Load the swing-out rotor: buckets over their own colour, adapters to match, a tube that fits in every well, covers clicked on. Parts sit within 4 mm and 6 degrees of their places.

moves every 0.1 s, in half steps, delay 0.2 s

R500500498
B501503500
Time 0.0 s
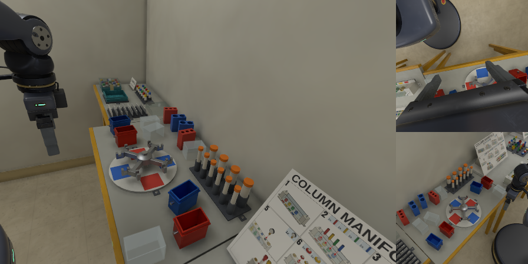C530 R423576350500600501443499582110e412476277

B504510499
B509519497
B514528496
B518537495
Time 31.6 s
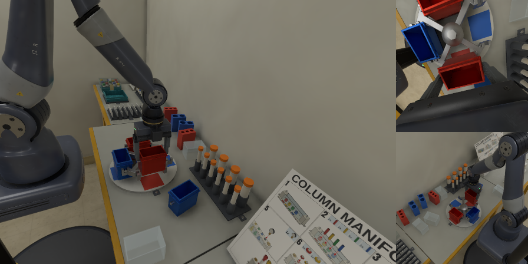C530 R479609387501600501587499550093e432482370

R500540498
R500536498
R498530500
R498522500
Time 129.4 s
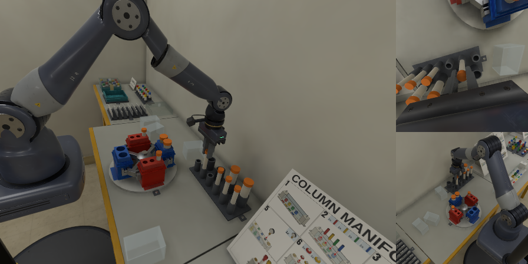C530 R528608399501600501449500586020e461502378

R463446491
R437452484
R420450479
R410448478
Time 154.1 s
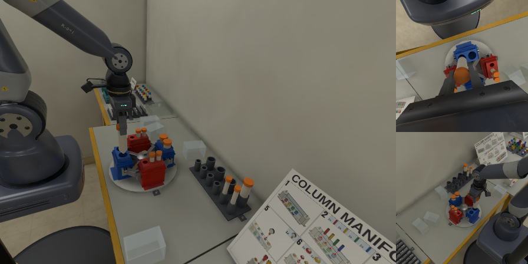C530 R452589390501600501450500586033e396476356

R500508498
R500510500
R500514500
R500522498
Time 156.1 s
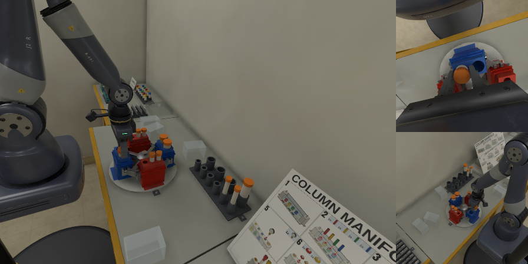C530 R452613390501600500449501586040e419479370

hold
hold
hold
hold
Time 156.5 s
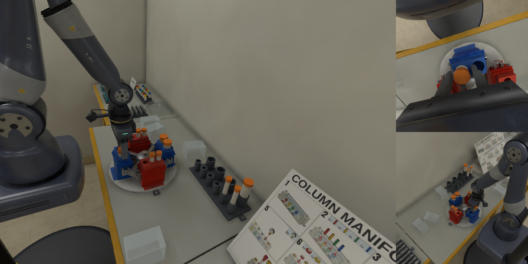C530 R452613390501600500449501586045e419479371

R500470498
R502444498
R508440497
R521454492500500502488
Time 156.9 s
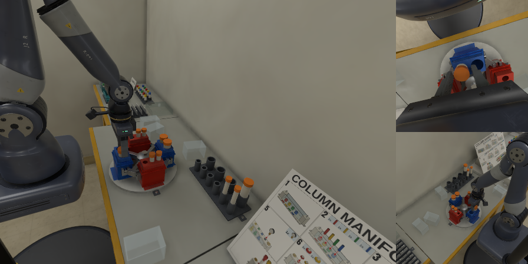C530 R452607390502600500449501586045e412477366

R552472483
R581486475
R601496469
R605500468
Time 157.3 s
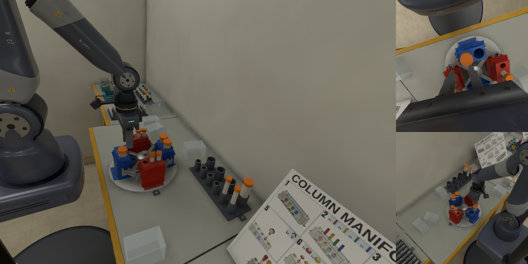C530 R462600387501600500449500586033e412477364

R605502468
R605504468
R606504466
R606504466500502498500
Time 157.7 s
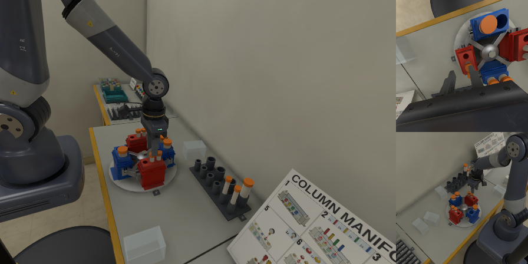C530 R485600380500600500449500586033e428481366

R608506466
R603506469500500500500
R603506467
R603506467
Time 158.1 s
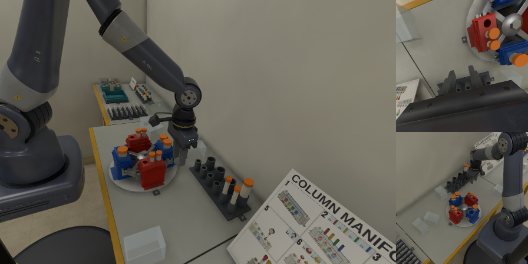C530 R508601373500600500449500586033e444488364

R603506467
R603508467
R603510467
R601510469
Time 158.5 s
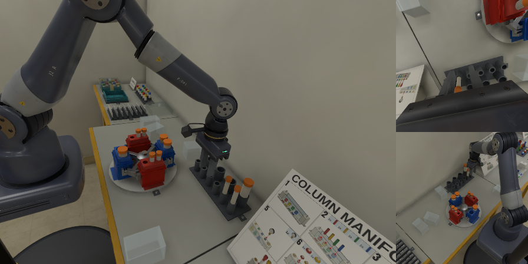C530 R528602367500600500449500586033e456495362

R583508473
R564508480
R541508488
R521506494
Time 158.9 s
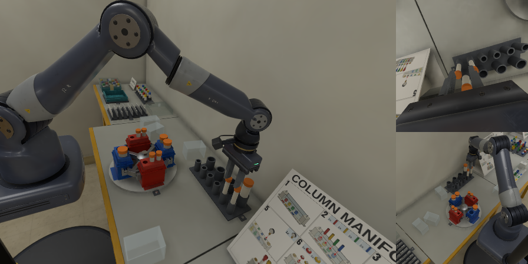C530 R549605360500600500449500586033e472512359

R506502497
hold
hold
R498498500502500500500
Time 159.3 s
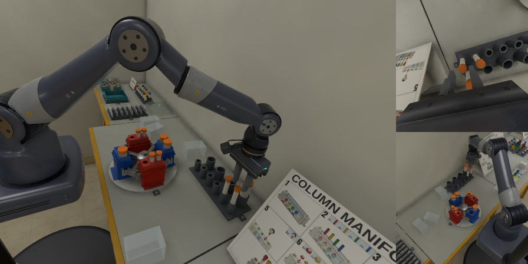C530 R552606359500600500449500586033e474515359

hold
hold
hold
hold
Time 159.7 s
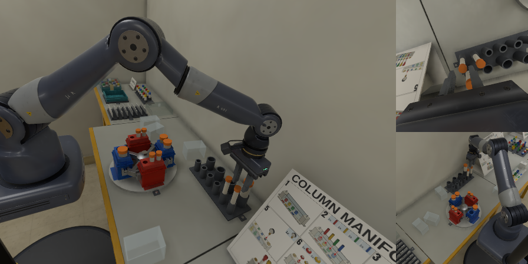C530 R552606359500600501449499586033e474515358

R496498500
R494498499
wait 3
R498510500
R498522502498502498500
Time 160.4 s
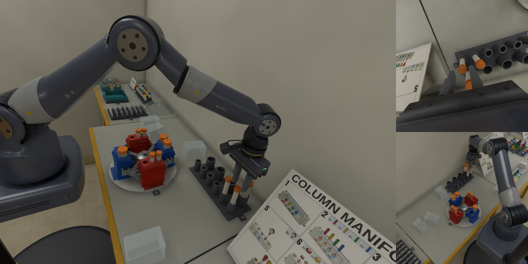C530 R552606359500600501449499586033e474514359

R498530502
R498530500500500500500
R498524498
R498514500
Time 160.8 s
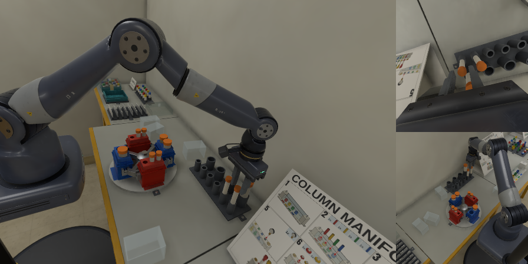C530 R552611360501600500450500587033e475517359

R498504500
R498500500
R498498500500500500482
hold
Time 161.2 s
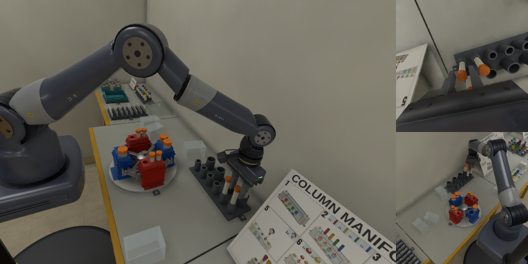C530 R552614359501600500450500586033e476518359

hold
hold
hold
hold
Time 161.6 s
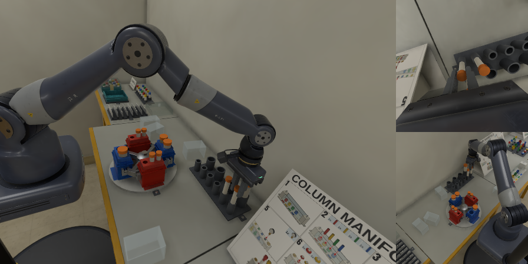C530 R552614360500600500450500586020e476518359

R498498498500500498494
hold
R498498500500500500500
hold
hold
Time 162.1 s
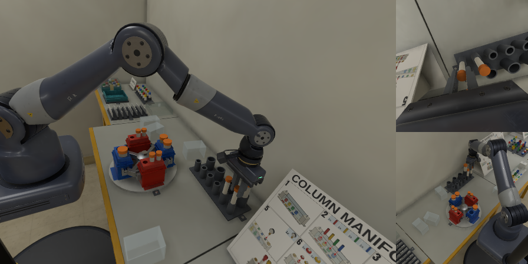C530 R552614359501600500450500586020e476517359

hold
hold
R498468500
R498438500
R498414498
